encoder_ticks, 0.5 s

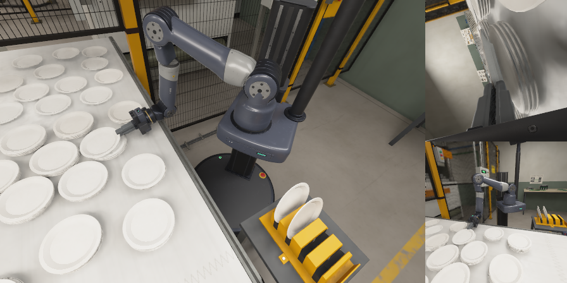R joints 83 79 93 125 75 -82, 296 -476 807, 85 -49 -18, -15 10 -98, 4. Torso joints 529. Camera 669 70 1438, -62 -22 -75, -42 90 8
2992,2942,3108,3471,2897,1110,4,529

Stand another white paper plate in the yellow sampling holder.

2986,2880,3156,3443,2877,1128,0,529
